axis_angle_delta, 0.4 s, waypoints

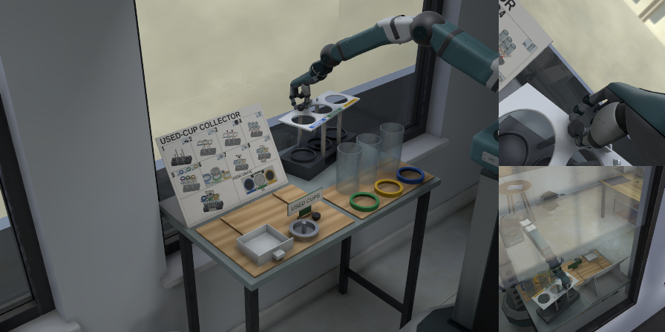R 135 -744 226, 0 0 -100, 8 -100 0, 1, tips 1 35 124, 29 57 125, 7 45 70. Base. Camera 1557 540 1077, -58 -64 -50, -73 68 -3

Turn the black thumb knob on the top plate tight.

position: 0.0 0.0 0.0; rotation: -0.29 0.62 -0.73 0.1; gripper: 0.0; thumb: 1.6 1.0 -0.3; index: -0.7 -1.2 -0.5; middle: 0.0 0.0 -0.1
base: 0.0 0.0 0.0
